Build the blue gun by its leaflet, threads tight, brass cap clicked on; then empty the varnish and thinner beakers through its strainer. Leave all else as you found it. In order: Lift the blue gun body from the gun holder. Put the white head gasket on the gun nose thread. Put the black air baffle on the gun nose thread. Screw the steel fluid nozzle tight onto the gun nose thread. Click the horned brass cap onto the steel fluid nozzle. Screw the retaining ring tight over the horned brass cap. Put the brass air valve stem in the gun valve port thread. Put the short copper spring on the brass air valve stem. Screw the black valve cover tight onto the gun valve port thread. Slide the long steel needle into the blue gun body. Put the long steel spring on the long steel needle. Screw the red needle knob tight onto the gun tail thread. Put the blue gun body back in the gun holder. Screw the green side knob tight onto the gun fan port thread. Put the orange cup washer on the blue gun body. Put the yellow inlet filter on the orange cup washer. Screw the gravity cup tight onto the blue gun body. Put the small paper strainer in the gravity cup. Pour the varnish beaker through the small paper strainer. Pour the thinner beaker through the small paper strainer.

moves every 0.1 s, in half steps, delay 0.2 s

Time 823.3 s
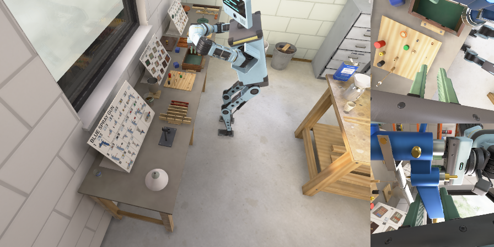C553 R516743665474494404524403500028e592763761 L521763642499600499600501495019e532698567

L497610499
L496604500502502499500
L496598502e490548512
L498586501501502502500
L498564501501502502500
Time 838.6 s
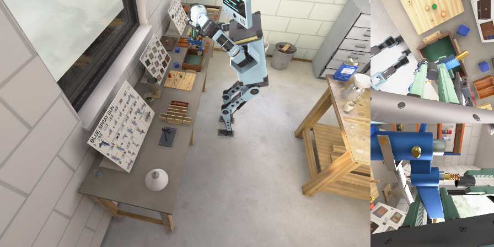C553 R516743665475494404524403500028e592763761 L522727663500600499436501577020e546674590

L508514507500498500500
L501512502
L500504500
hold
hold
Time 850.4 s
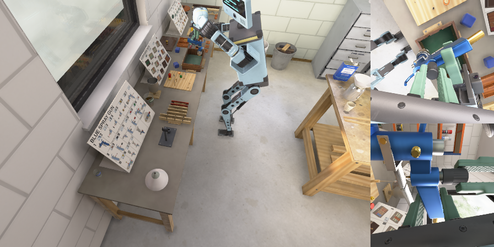C553 R516743665474494404524403500029e592763761 L528738669500600500463500593019e542681593

L499502498500602500500
L499502498500602500500e487522498
L499502498500602500500
L502502499500602500500e493512499
L500502500500602500500
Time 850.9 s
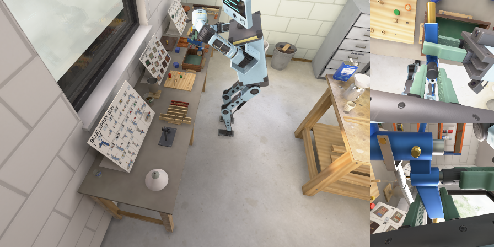C553 R515743665474494404524403499029e592763762 L527738669500600500547499588019e538687592

L499502498500604500500e493514499
L499504498500602500500
L501502497500602500500
L501502497500602500500e492518502
L499504498500602500500
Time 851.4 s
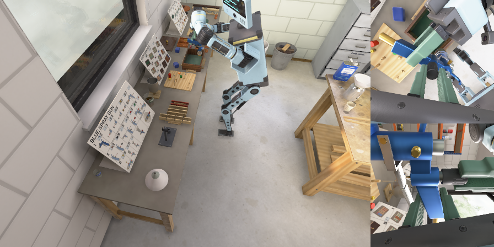C553 R515743665474494404524403499029e592762762 L527738669500600501599499511019e536692592

L499502498500602500500
L499502498498602501500e496514500
L499504498498602501500
L501504497500602500500
L499504498500602500500e496512505
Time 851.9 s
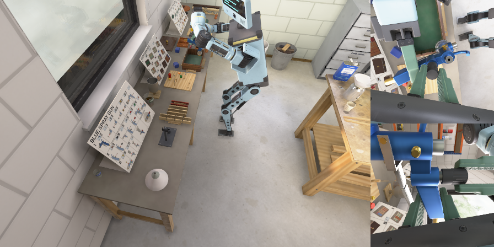C553 R515743665474494404524403499028e592763762 L527738669501600501566500425019e534696593

L499502498500604500500
L499502498500602500500
L499504498500602500500e496516500
L499504498500602500500e499502498
L500502500500602500500
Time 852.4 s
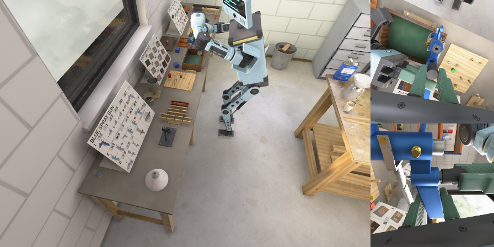C553 R515744665474494404524403499028e592762762 L528738669501600501475501403019e533700594

L500502500500602500500e499504503
L500504500500602500500
L499504498500596500500
L499502498500560500500
hold
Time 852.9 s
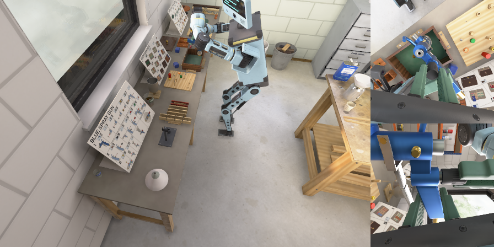C553 R515744665474494404524403499028e592763762 L527738669501600500406501465019e533702595

hold
L502504499500500500500
hold
hold
L500502500499498498510
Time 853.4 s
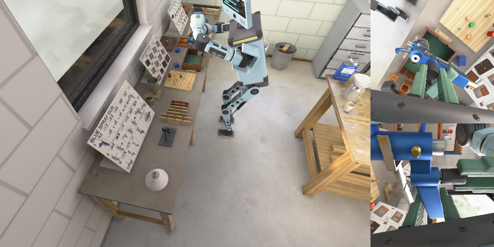C553 R515744665474494404524403499028e592763762 L527738669500600500402500482019e532703594

hold
L501502502500500500500
hold
L502500499500492500500
L502498499500454500500e502492495
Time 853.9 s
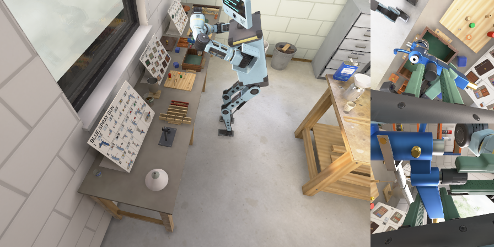C553 R516743665475494403524403500028e592763761 L527738669501600500402501482029e532703595

L500498500500414500500
L501498502500396500500e504482495
L500502500500394500500
L502500499500392500500
L502500499500392500500e505482497
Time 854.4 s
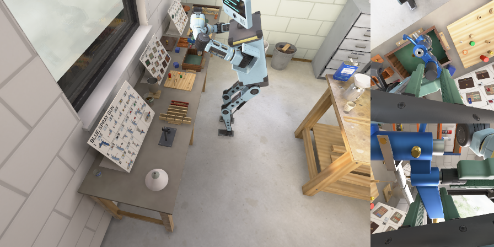C553 R516743665475494404524403500028e592763761 L527738669501600500439501420029e533700594

L500498500500394500500
L500498500500394500500
L500500500499392498500e505484502
L500500500499392498500
L500500500500392500500
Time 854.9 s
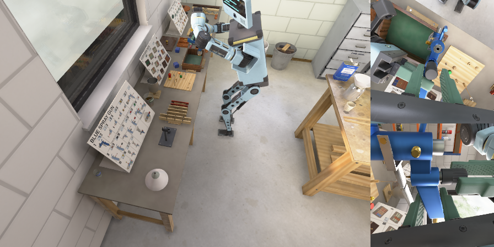C553 R516743665474494404524403500028e592763761 L527738669501600501536500407029e534696593

L500500500500394500500e509476500
L500498500500394500500
L500498500500392500500
L500500500500392500500e509480500
L500500500500392500500
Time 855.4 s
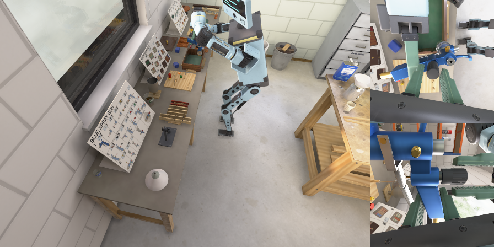C553 R516743665475494404524403500028e592763761 L527738669500600501596500471029e536690592

L502498499500394500500e512476501
L502500499499394498500
L500498500499392498500e516474501
L500500500500392500500
L501498502500394500500
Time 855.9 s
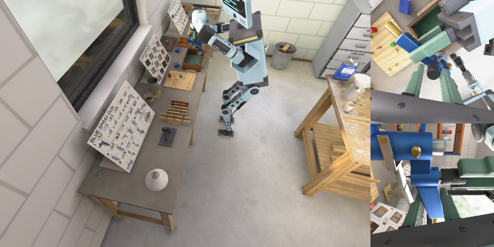C553 R516743665475494404524403500028e592763761 L527738669501600500575500566029e540684592

L501498502500394500500e518474504
L500500500500392500500
L500498500500392500500e521472505
L500500500502392499500
L500498500500394500500e523472506
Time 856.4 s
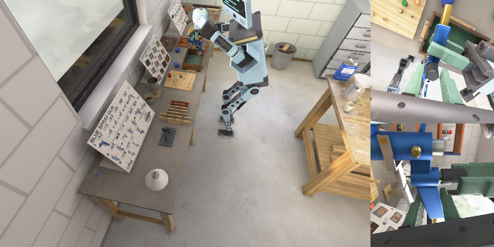C553 R516743665475494404524403500028e592763761 L527738669500600500474501597029e544677594

L502500499500394500500
L501498502500394500500
L500500500500394500500e528474510
L500498500500400500500
L502498499500436500500
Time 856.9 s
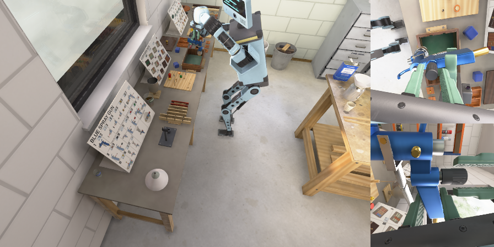C553 R516743665475494404524403500028e592763761 L527738669501600499405501530029e551670596

hold
L500500500
hold
L501500502500500500470
hold
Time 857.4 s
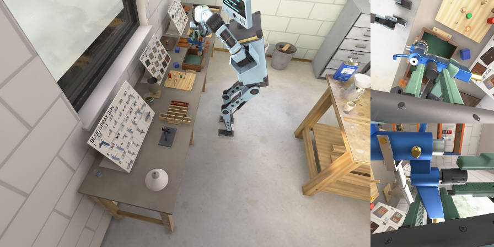C553 R516743665475494404524403500028e592763761 L527738669501600499400501502029e553669597

hold
L499500498
L499500498500508500500
L499500498500546500500e477520487
L499500498501584502500
